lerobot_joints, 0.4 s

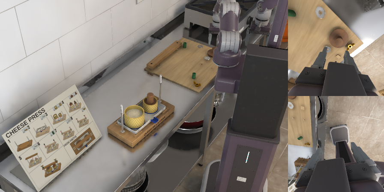R joints -47 7 18 114 0 40 47, 283 47 299, 0 0 -100, 0 -100 0, 94. L joints 10 56 19 64 0 42 0, 548 280 112, -2 0 -100, 17 -99 -1, 56. Torso joints 821. Base. Camera -1521 171 1361, 74 20 -64, 27 -96 0
{"right_j1.pos": -46.9, "right_j2.pos": 7.4, "right_j3.pos": 18.4, "right_j4.pos": 113.7, "right_j5.pos": -0.2, "right_j6.pos": 40.5, "right_j7.pos": 47.0, "right_grip.pos": 100, "left_j1.pos": 10.4, "left_j2.pos": 55.9, "left_j3.pos": 18.7, "left_j4.pos": 64.4, "left_j5.pos": -0.5, "left_j6.pos": 41.7, "left_j7.pos": -0.4, "left_grip.pos": 60, "t1.pos": 821.1, "forward.pos": 0.0, "left.pos": 0.0, "turn_left.pos": 0.0}

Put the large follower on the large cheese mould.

{"right_j1.pos": -46.9, "right_j2.pos": 7.5, "right_j3.pos": 18.4, "right_j4.pos": 113.7, "right_j5.pos": -0.1, "right_j6.pos": 40.5, "right_j7.pos": 46.9, "right_grip.pos": 100, "left_j1.pos": 9.4, "left_j2.pos": 60.9, "left_j3.pos": 16.1, "left_j4.pos": 58.7, "left_j5.pos": -0.1, "left_j6.pos": 44.3, "left_j7.pos": 0.2, "left_grip.pos": 60, "t1.pos": 821.1, "forward.pos": 0.1, "left.pos": 0.0, "turn_left.pos": 0.0}
